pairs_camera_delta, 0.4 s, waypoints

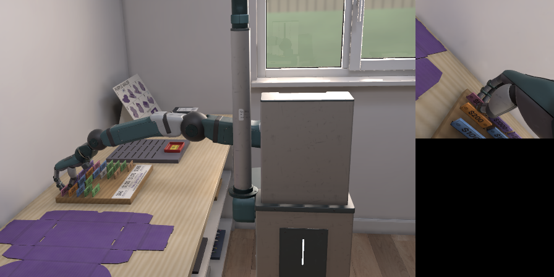R -522 176 1630, -13 90 41, -98 -18 9, 8, tips 15 35 124, 24 59 125, 6 59 125. Base. Camera 698, -4 -95 -31

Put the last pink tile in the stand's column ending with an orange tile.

position x=+2 y=-49 z=-17 rotation rx=-0.8 ry=+0.9 rz=-0.1 grip=+31 thumb thumb_x=+0 thumb_y=-16 thumb_z=+0 index index_x=+0 index_y=+16 index_z=+0 middle middle_x=+0 middle_y=+16 middle_z=+0 | base forward=+0 left=+0 turn_left=+0.0
